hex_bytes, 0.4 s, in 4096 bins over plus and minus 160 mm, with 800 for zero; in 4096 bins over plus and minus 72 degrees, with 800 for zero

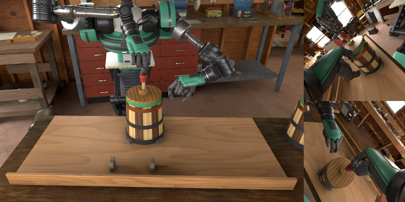R -36 362 832, 0 100 -1, 48 -1 -88, 0, tips 15 43 124, 24 49 125, 6 49 124, -10 40 62, -21 40 56. L 106 478 817, -34 94 0, 94 34 -4, 36, tips 15 -22 125, 23 -72 125, 6 -73 125, -10 -40 66, -21 -39 60. Base. Camera 1440, 0 52 86, 100 1 0

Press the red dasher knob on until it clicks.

806800853800800800FEB82890973D7D17717AB7F47797A480280B7DB7F480E7CF800800800800800800A12800800800800800800800800800800800800800800800800800800
